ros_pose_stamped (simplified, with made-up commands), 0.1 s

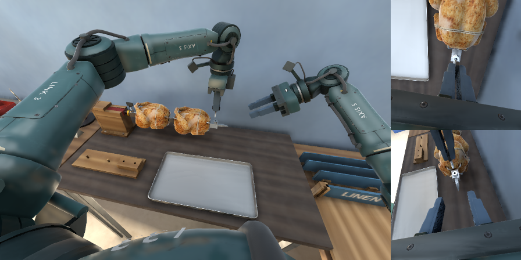R 569 -11 192, -12 81 -57, 99 14 0, 40. L 551 111 191, 0 1 -100, 100 4 0, 5. Base. Camera 108 28 477, 70 25 -67, 34 -94 0
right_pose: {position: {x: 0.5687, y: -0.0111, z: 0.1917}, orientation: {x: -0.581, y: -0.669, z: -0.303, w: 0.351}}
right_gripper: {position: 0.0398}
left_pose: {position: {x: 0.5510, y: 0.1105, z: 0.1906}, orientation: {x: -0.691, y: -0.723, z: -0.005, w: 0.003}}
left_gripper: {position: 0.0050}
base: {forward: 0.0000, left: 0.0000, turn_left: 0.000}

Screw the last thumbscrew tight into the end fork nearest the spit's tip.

right_pose: {position: {x: 0.5687, y: -0.0109, z: 0.1917}, orientation: {x: -0.581, y: -0.668, z: -0.303, w: 0.351}}
left_pose: {position: {x: 0.5526, y: 0.1091, z: 0.1866}, orientation: {x: -0.690, y: -0.724, z: -0.001, w: 0.000}}
left_gripper: {position: 0.0003}
